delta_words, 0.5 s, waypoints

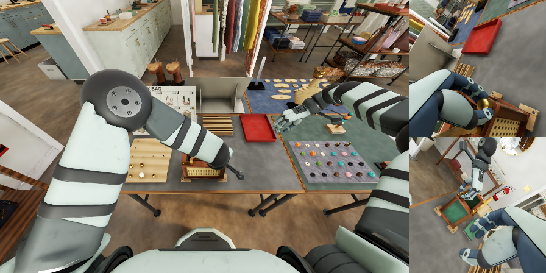R 324 428 387, -17 98 -2, -98 -17 -13, 28, tips 13 19 104, 20 60 106, 5 59 105, -9 34 56. L 87 532 292, 0 100 0, -42 0 -91, 15, tips 13 -25 104, 20 -51 105, 6 -53 105, -8 -36 47. Base. Head 0 50. Camera 680, 0 77 64, 100 0 0

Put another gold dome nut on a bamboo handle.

R right 0 close 1t500500500i500500499m500500500r501500500 L left 1 tipaway 0 open 6t500504500i500495500m499495501r500500500 B500500500 E501500
